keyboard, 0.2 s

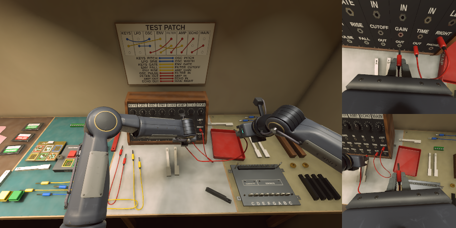R 289 486 418, -10 85 52, 98 0 19, 12. L 61 659 515, -1 90 44, 100 0 2, 12. Base. Head 0 42. Camera 746, 0 67 74, 100 0 0

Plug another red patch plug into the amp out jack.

R> x12 L> f2 w1 x12
